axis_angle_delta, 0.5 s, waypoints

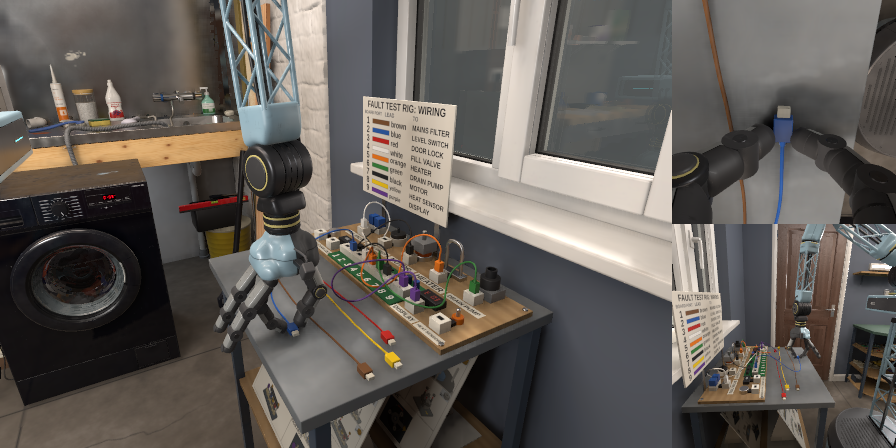R 543 -106 23, 0 0 -100, -100 -1 0, 12, tips 0 -20 175, 30 116 164, 0 16 178, -30 117 164. Base. Camera 354 -707 447, 40 84 -36, 90 -44 -2

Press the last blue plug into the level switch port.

position: 0.1 -0.1 3.8; rotation: -0.01 1.00 -0.07 0.4; gripper: 0.0; thumb: 0.0 0.3 -0.1; index: 0.0 -0.9 0.6; middle: 0.0 -0.4 -0.1; ring: 0.0 -1.0 0.6
base: 0.0 0.0 0.0
